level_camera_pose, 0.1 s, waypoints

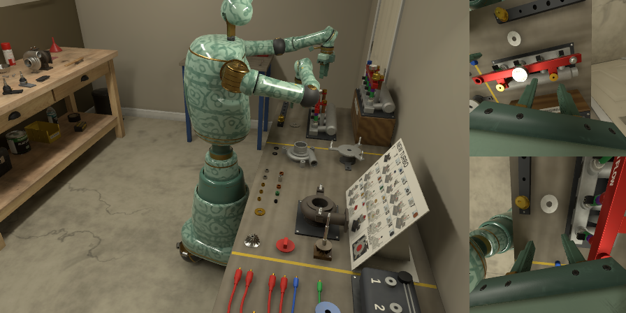R 329 699 1725, -2 99 13, 100 1 9, 53. L 484 593 1897, -1 100 0, 62 1 79, 40. Base. Camera 851, 0 50 86, 100 0 0
R582675681498599513600501509053 L621648724499600500562501579040 B500500500

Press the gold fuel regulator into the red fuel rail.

R580677687499599515600500509053 L622647726500600500561500579040
